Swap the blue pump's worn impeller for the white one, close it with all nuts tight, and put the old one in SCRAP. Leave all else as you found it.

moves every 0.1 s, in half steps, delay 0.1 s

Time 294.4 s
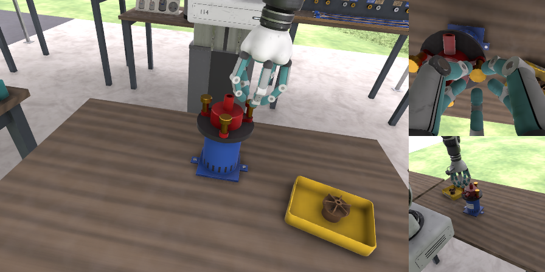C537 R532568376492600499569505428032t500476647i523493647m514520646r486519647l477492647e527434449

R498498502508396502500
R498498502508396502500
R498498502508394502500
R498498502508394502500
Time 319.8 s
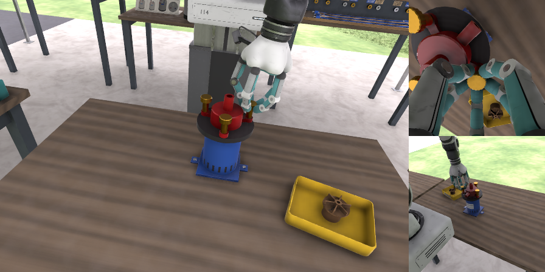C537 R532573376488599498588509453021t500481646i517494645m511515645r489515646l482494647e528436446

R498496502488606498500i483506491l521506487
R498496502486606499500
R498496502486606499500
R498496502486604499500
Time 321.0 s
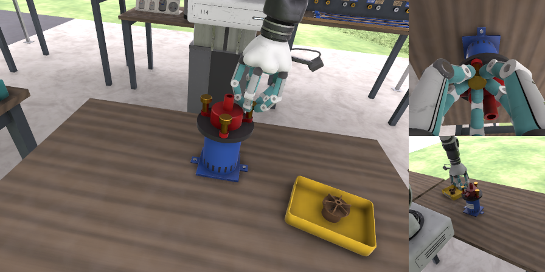C537 R533573376489599498407489466021t500483646i518495645m511516646r489516647l483494646e528436446

R498496502488604498500
R498498502488606498500t500513493l521507487
R498498502488606500500
R498496502486604501500
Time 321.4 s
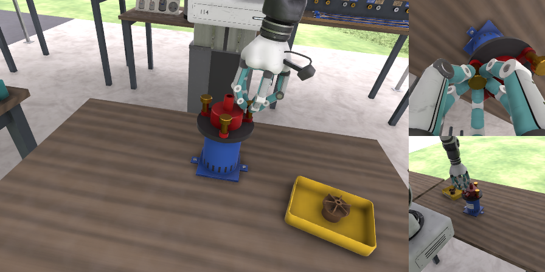C537 R533573376489599498415491552021t500482646i518492646m515513647r491516646l483498646e528436446

R496498500486604499500i483508490m483486487r508479486l520501488
R496496500490578498500
R496496502496536500500i484510490m481487487r507479487l521498488
hold
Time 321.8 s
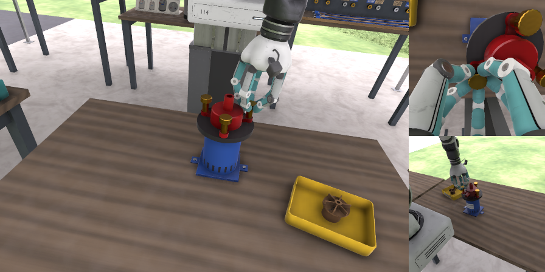C537 R533573376489599498454497589021t500482646i517491646m515513646r492516646l483498645e528436447

Ri485512490m480488487r506479487l521496488
Ri484510490m482488487r508480488l521498489
R498494502t500507497i493506496m491494495r503490495l510499495
R498490502t500500499i500499500m501500500r501500500l500501500
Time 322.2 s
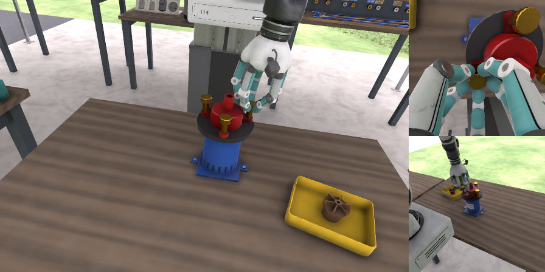C537 R533573376489599498454497589021t500482646i517491646m515513646r492516646l483498645e528436447

R498480502t500499500r500501500
R498466502i501500500m501501500l500500499
R496450504t500500499r500500499l501500499
R492440506500502500500t500498500i503500500m501503500r498501500l498498500
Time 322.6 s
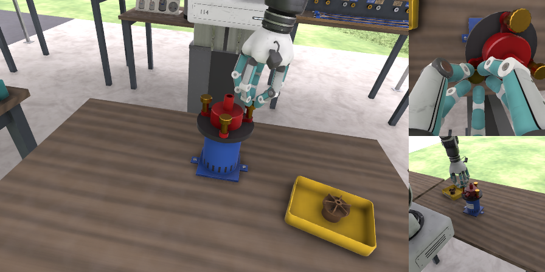C537 R532566376489599497454497589024t500480646i518491646m516514646r491517646l482498645e527433451

R486430511500496498500t500494500i507500500m501506500r495504500l493495501
R479422515502488498500t500491500i510499500m502509500r493507500l490494501
R471420521504480496500t500489500i512498500m504511500r492509500l489494500
R465422525506472492500t500488501i512497501m506511501r491510501l488495501
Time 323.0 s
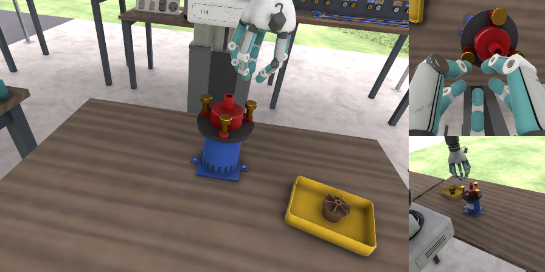C537 R528550379491600498447497585040t500472646i527490646m517522646r485523646l473493646e524427462

R463428527506466490500t500488501i512497501m506511501r492510501l488495501
R461434527504464490500t500488500i512497500m507510500r492510500l488495500
R467446525504470492500t500489500i512497500m507510500r493509500l489496500
R473458519504478494500t500489500i512496500m507510500r493509500l489496500
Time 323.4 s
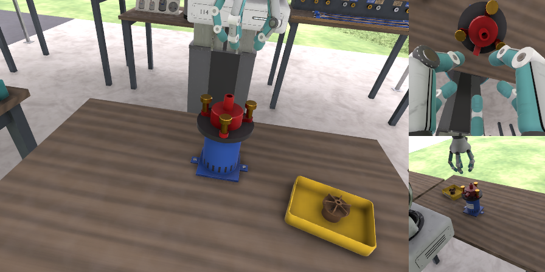C537 R521536385498600499428499569069t500457647i541487647m525534647r475534646l460487647e521423474

R482474513502486496500t500489500i512496500m507510500r493510500l489496500
R490488506t500489500i511496500m507510500r492510500l488496500
Rt500489500i511496500m507510500r492510500l488496500
R498498502500500500500t500489500i511496500m507510500r493510500l488496500
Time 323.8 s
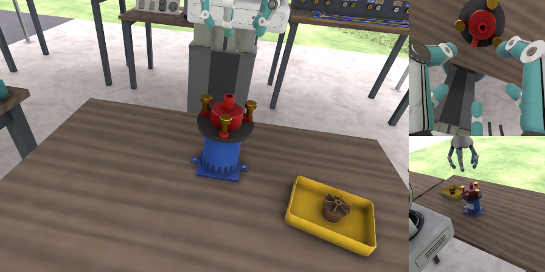C537 R519533386500600500424500564097t500443647i554482647m533546647r467546647l446483647e520423476

Rt500489500i511496500m507510500r493510500l489496500
Rt500489500i511497500m507510500r493509500l489496500
Rt500489500i511497500m507509500r493509500l489496500
Rt500489500i512497500m507509500r493509500l489497500
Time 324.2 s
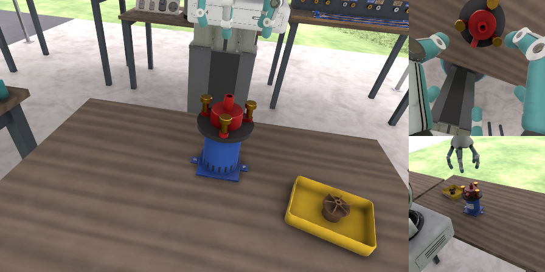C537 R519532386500600500423500564122t500431647i566478647m541556647r459556647l434478647e520423476

Rt500489500i511496500m506509500r493510500l489497500
Rt500489499i511496499m506509499r493510499l489497499
Rt500489499i510496499m506509499r493509499l489496499
Rt500492500m505507500r495507500
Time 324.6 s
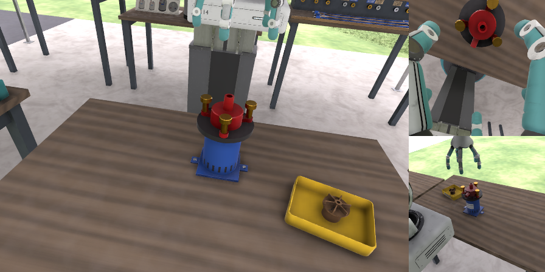C537 R519532386500600500423500564150t500417647i580474647m549567647r451568647l421474647e520423476

Rt500495500i504499500m503504500l495498500
hold
hold
hold
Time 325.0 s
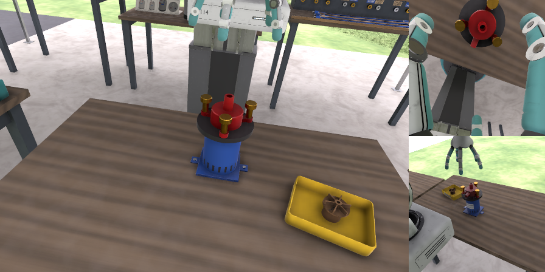C537 R519532386500600500423500564158t500410646i586472646m553573647r447573647l414472646e520423476

hold
hold
hold
hold
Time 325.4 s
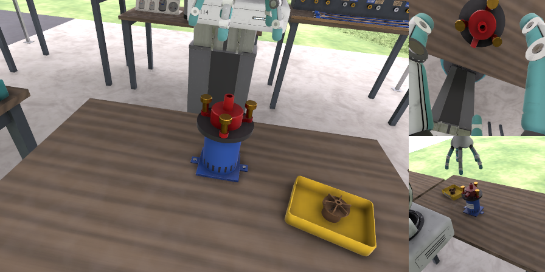C537 R519532386500600500423500564158t500410646i586472646m553573647r447573647l414472646e520423476

hold
hold
hold
hold
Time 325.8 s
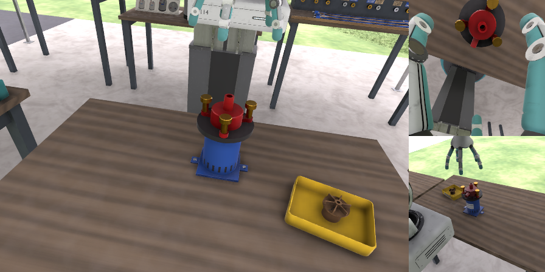C537 R519532386500600500423500564158t500410646i586472646m553573647r447573647l414472646e520423476

done
